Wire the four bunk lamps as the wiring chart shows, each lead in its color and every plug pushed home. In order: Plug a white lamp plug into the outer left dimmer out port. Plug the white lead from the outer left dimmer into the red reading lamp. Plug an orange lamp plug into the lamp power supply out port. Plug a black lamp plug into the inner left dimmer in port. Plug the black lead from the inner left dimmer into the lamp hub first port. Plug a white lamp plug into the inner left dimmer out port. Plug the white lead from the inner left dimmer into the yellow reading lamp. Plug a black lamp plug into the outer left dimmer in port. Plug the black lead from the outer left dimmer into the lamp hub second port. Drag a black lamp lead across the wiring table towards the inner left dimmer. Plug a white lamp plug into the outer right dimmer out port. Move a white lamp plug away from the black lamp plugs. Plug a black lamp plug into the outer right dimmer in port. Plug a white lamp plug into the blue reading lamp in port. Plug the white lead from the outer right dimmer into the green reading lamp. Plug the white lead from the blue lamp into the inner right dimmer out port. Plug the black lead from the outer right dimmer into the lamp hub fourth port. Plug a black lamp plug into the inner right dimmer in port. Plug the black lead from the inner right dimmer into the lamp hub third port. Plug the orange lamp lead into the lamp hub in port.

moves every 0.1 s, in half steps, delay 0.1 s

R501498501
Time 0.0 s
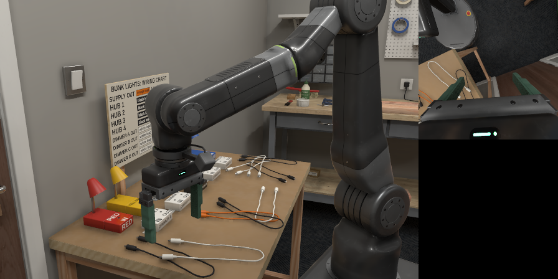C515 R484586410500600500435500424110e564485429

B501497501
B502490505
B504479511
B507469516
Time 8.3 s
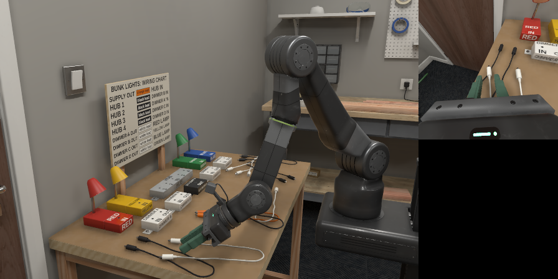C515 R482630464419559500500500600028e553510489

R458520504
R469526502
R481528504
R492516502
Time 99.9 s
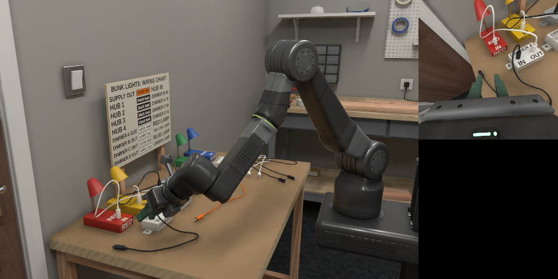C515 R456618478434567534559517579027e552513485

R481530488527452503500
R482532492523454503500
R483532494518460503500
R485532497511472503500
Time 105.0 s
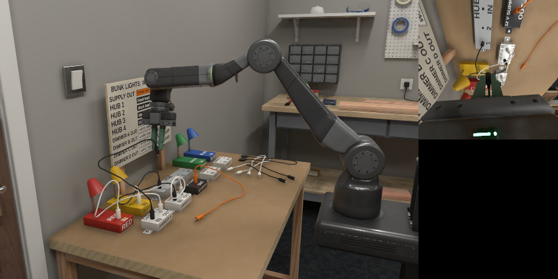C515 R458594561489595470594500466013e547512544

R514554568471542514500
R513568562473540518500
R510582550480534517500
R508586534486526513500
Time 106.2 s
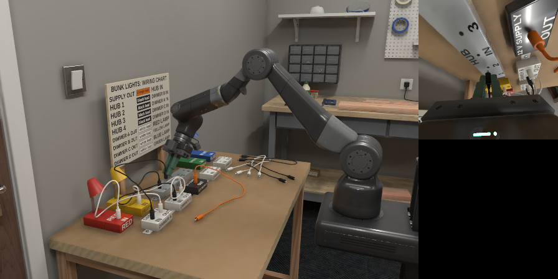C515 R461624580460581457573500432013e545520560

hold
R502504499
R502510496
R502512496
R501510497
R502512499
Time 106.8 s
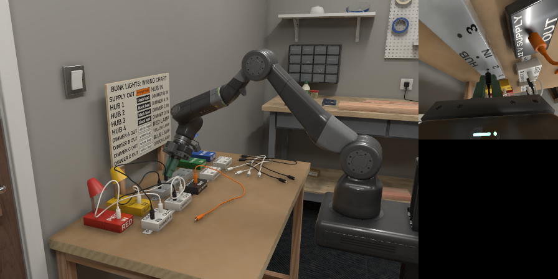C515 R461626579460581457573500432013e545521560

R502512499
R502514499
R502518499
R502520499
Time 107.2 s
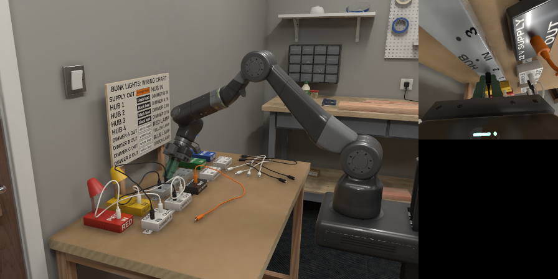C515 R461628579460581457573500432013e544522561

R502520499
R501508497
R501502497
R501498497
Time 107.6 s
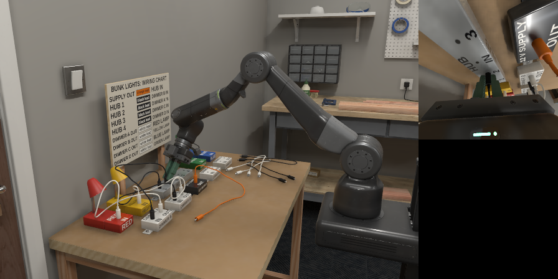C515 R461629579460581457573500432013e544522561

R501496497
hold
hold
R502496499501500502515
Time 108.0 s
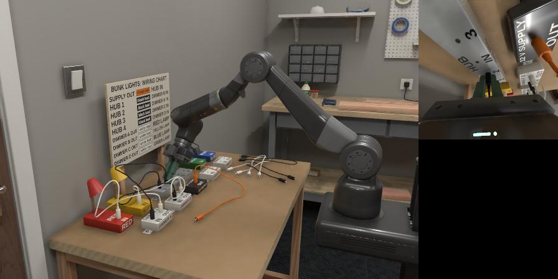C515 R461629579461581457573500432013e544522561

hold
R500496500498500501500
hold
hold
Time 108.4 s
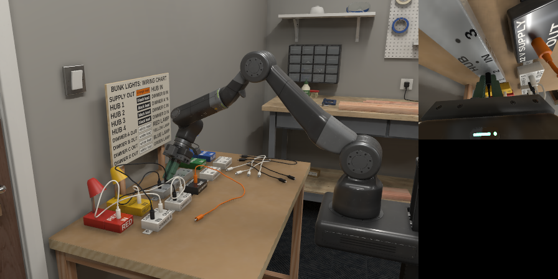C515 R461629579460581457573500432013e544522561

hold
hold
hold
hold
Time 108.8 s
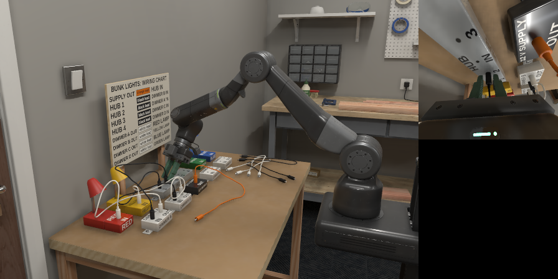C515 R461629579460581457573500432028e544522561

hold
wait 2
R512478509500500500497
R525452523500500500507
R538426533502502499500
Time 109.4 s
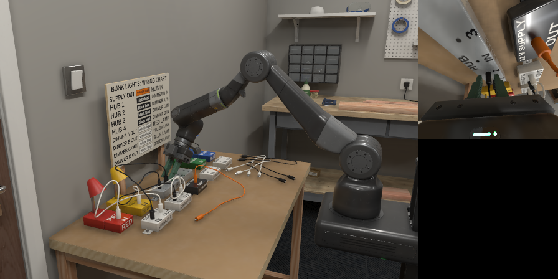C515 R463626581460581457573500432028e547519561

R547414540502508496500
R562418543501516490500
R578432547501522486500
R588448551503526485500
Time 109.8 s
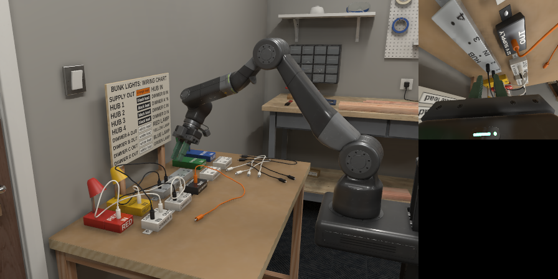C515 R472610589460583461568498427025e556510561

R596462553504528484500
R601474554504526484500
R605482552504526486500
R605488552504526486500
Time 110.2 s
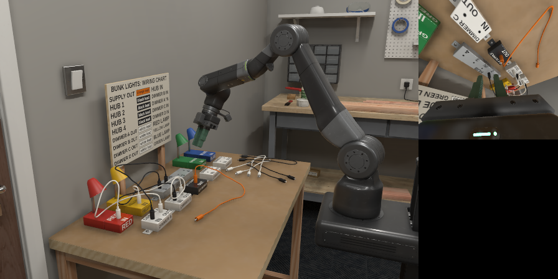C515 R495601602463589472549493413025e573499560

R605492552503526485500
R607498553504526484500
R607502553504526484500
R606504551503526485500
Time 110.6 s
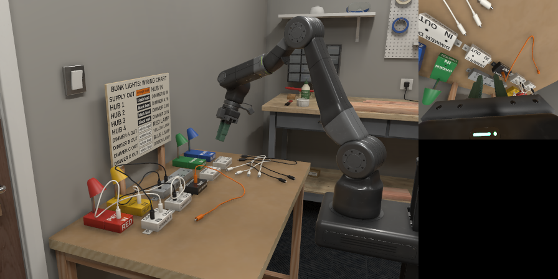C515 R516600612467592480533491406025e581495560

R606508551503526485500
R608512550504526484500
R608516550504526484500
R606518551505526485500
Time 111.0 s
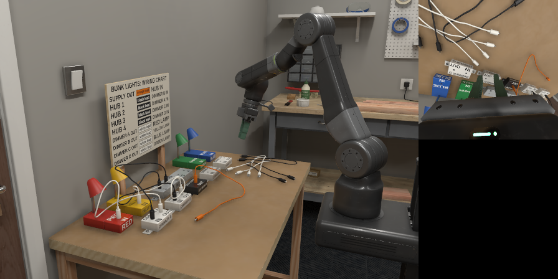C515 R539601624475596487512490401025e589493562

R605520550505526485500
R605522550503526485500
R605528550503526485500
R604534551504528484500
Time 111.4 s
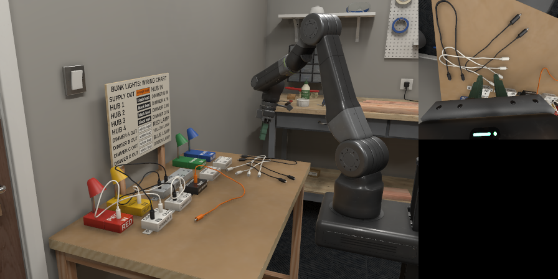C515 R562606635483598494491492401025e595493567

R602540547505528481500
R595548544505528481500
R585554538504528484500
R559552526503520489500
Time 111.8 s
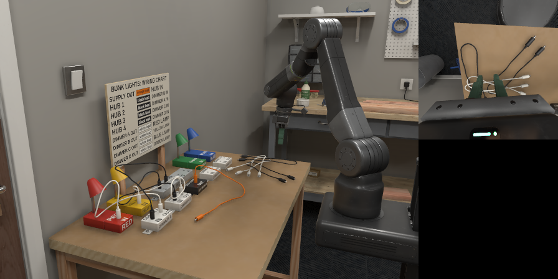C515 R584614646495600499470497405025e598497576

R533544513501510495500
R512524505
R503506501502500499500
hold
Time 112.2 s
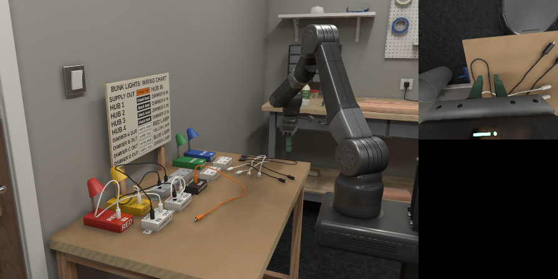C515 R593623650500600500461500408025e599501583

R501500497
R501504497
R501520497500496500500
R502538499500492500500
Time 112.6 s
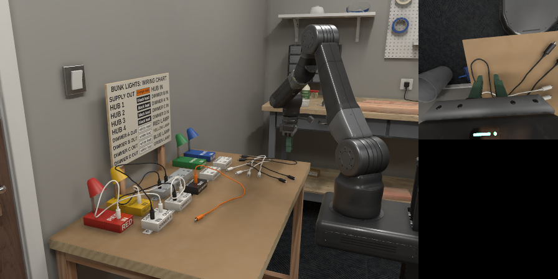C515 R593624650500600500461500408025e599502584

R502548499500492500500
R502552499
R501548497502498499500
R501540497
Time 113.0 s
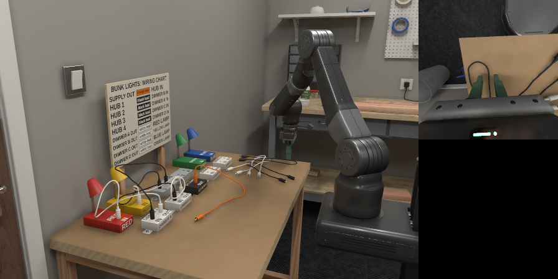C515 R593634650500600500465500406025e597506589

R501522497
hold
hold
R501498497500500500476
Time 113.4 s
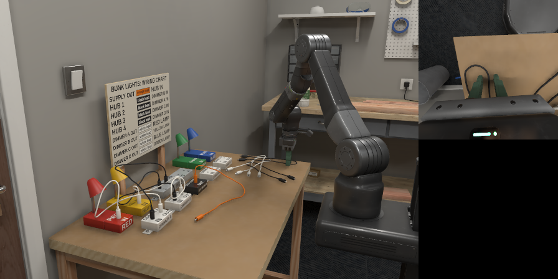C515 R593640650501600500466501406025e596509592

hold
hold
hold
hold
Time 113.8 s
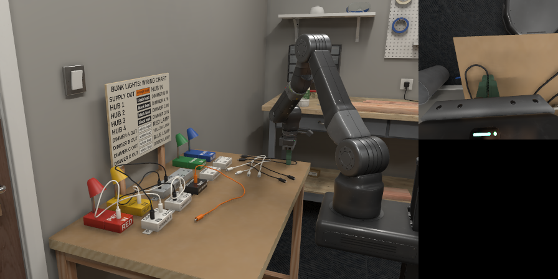C515 R593640650501600500466500406003e596509592

hold
hold
hold
R499500498
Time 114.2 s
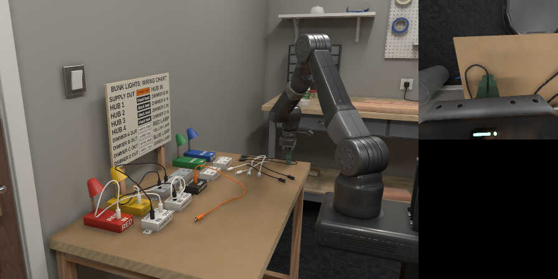C515 R593640650501600500466500406003e596509592

hold
hold
hold
R498470501
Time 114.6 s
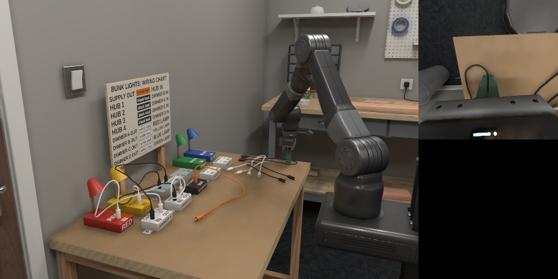C515 R593640650501600500466500406003e596509592

R496442505501502502500
R493418508
R493408511500502500500
R494404513500504500500
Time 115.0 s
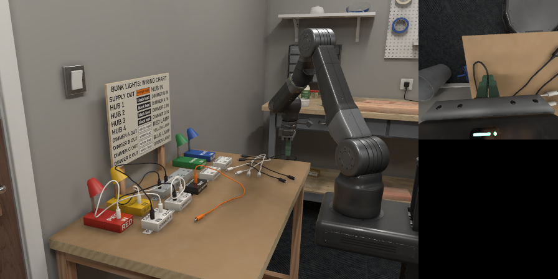C515 R592624652500600501464501407003e598502584

R494404513
R491402512498504501500
R488402512
R486404513500502500500
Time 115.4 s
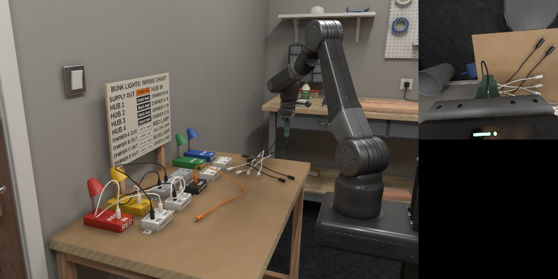C515 R590605655500600500462500408003e600497578

R484406512
R478406510500502500500
R475408508
R470408508
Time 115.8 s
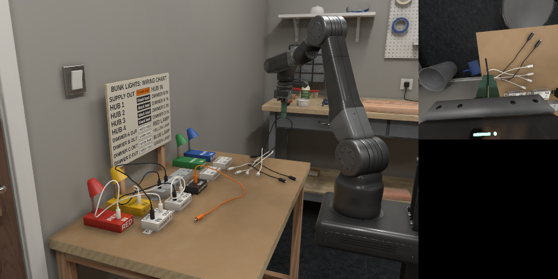C515 R586585658500600500461500408003e601494572

R467408507
R465408507
R466408508
R467410507
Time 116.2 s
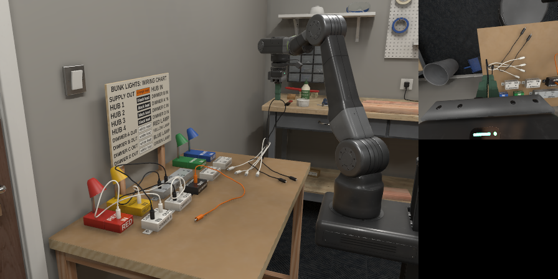C515 R578562660500600500461500408003e599494570

R467410507
R467408507
R467412507
R473428504
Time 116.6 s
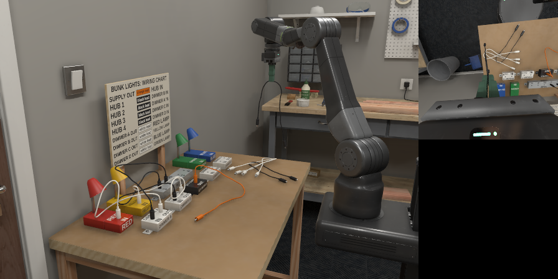C515 R571544662500600500461500408003e596495573

R480448502
R491472501
hold
R501498497
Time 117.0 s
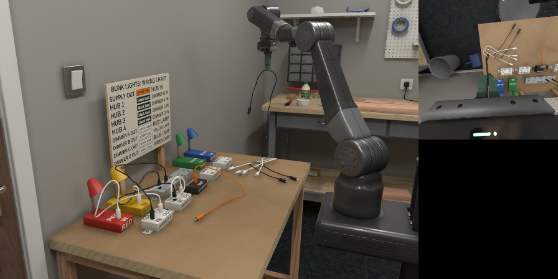C515 R568535663500600500461500408003e593499577

hold
hold
hold
hold
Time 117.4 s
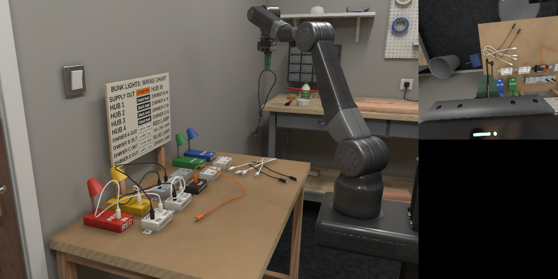C515 R567535663500600500461500408003e593499577

hold
hold
hold
hold
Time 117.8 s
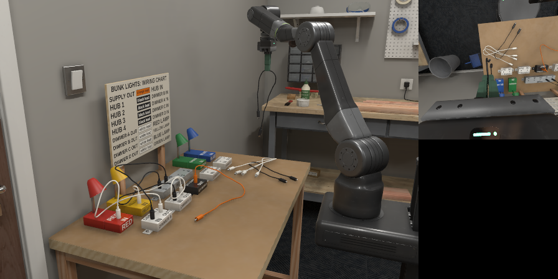C515 R567535663500600500461500408003e593499577

hold
hold
hold
hold
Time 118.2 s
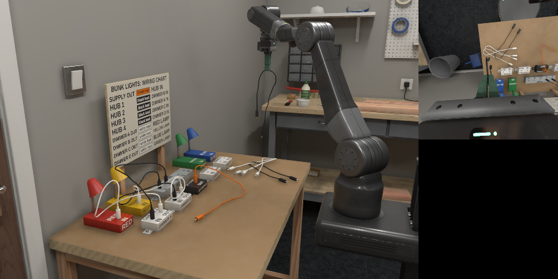C515 R567535663500600500461500408003e593499577

hold
hold
hold
hold
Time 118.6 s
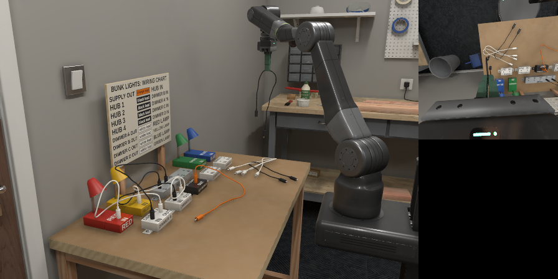C515 R567535663500600500461500408003e593499577

hold
hold
hold
hold
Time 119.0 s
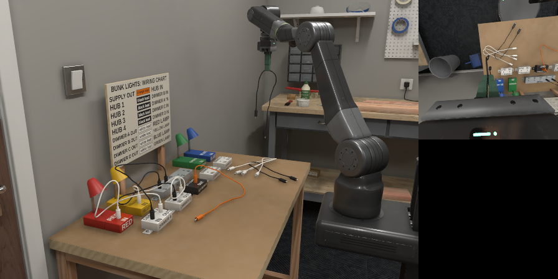C515 R567535663500600500461500408003e593499577

hold
hold
hold
hold
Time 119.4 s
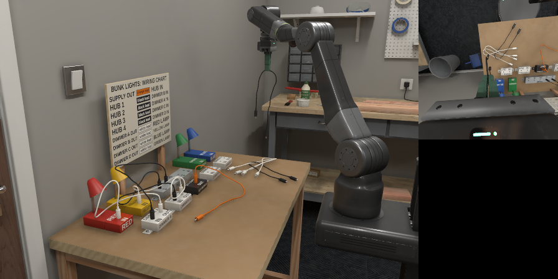C515 R567535663500600500461500408003e593499577

hold
hold
hold
hold
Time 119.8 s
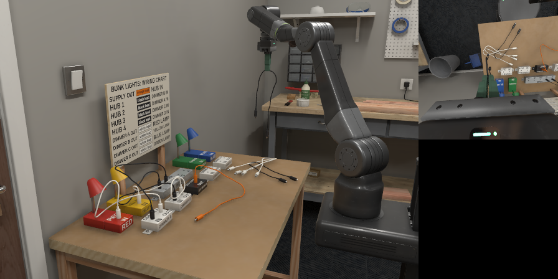C515 R567535663500600500461500408003e593499577

hold
hold
hold
hold
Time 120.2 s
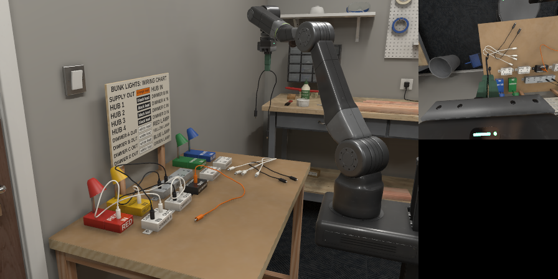C515 R567535663500600500461500408003e593499577

hold
R501502469
R501508439
R501508411
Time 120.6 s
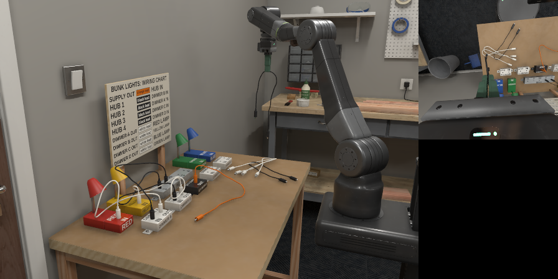C515 R567536660500600500461500408003e594497574

R502514400
R502516392
R502516392
R502516392
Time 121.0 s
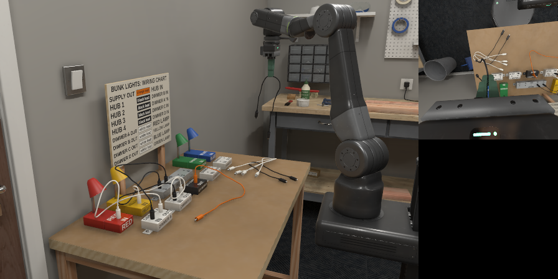C515 R568540638500600501461501408003e601487554

R502518392
R501516391
R501516391
R500516393
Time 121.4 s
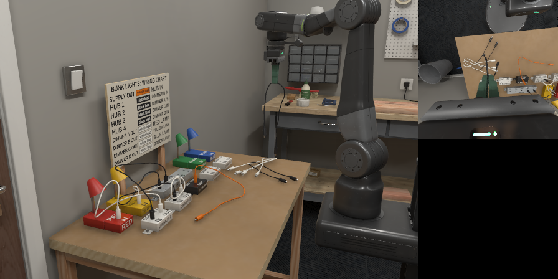C515 R568544614500600501461501408003e611481535

R500518393
R499522394
R494526399
R489532409
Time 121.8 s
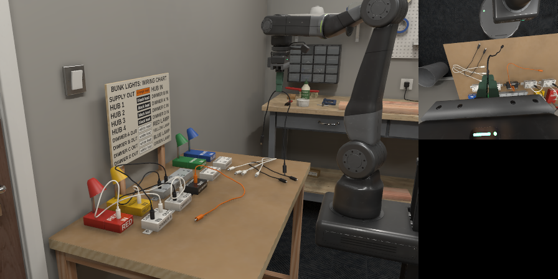C515 R567549589500600501461501408003e626481518

R483538420
R478544430
R473550435
R473554437
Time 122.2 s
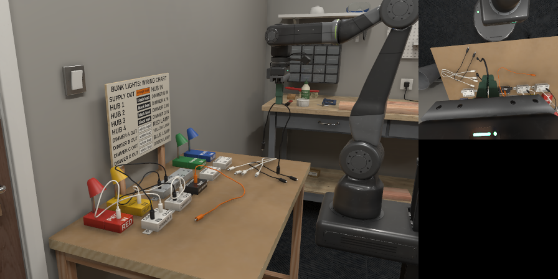C515 R563559572500600501461501408003e634481516

R474556439
R476560442
R475562445
R476564447
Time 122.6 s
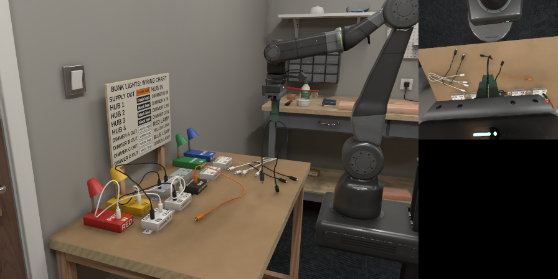C515 R557572559500600501461501408003e634481519

R476566447
R477568449
R477568449
R478566450
